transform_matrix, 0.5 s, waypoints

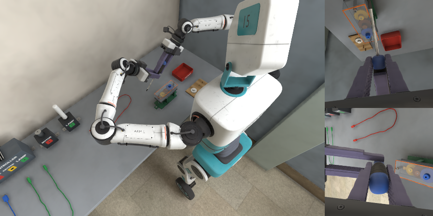R 458 71 264, 0 66 -75, 0 -75 -66, 29. L 458 92 246, 0 -71 -71, 100 0 0, 26. Base. Camera -112 483 1006, 42 -32 -85, -62 -78 -2
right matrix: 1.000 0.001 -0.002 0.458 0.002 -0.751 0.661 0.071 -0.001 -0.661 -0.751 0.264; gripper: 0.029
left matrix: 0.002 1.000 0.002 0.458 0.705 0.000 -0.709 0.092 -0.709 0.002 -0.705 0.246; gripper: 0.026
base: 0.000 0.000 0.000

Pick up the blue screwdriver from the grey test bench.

right matrix: 1.000 -0.001 -0.004 0.458 0.002 -0.749 0.663 0.071 -0.004 -0.663 -0.749 0.264; gripper: 0.000
left matrix: 0.005 1.000 0.005 0.459 0.707 0.000 -0.707 0.091 -0.707 0.007 -0.707 0.245; gripper: 0.053
